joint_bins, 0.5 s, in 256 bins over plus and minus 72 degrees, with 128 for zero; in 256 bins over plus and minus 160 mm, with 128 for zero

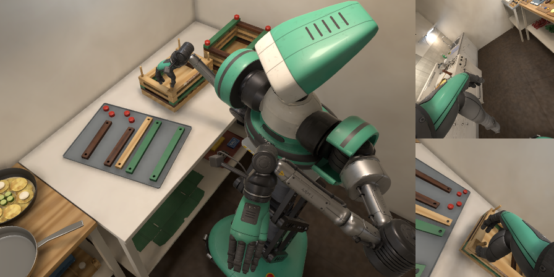R joints -20 5 86 132 25 -95 5, 54 -614 188, -1 0 -100, 30 -95 0, 40, tips 15 19 124, 24 75 126, 6 74 125, -10 40 66, -21 39 59. L joints 106 53 -71 121 75 -115 87, 409 198 450, 0 1 -100, -87 -50 0, 96, tips 15 12 123, 21 -106 124, 4 -106 125, -13 -107 122, -28 -104 102. Torso joints 388. Base. Camera 673 420 1244, -40 -49 -77, -76 65 -3

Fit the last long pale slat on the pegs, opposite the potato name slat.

138 125 89 119 101 143 140 107 128 128 128 128 128 128 128 128 128 128 128 128 128 128 128 128 128 128 128 128 128 128 255 128 128 128 128 128 128 128 128 128 128 128 128 128 128 128 128 128 128 128
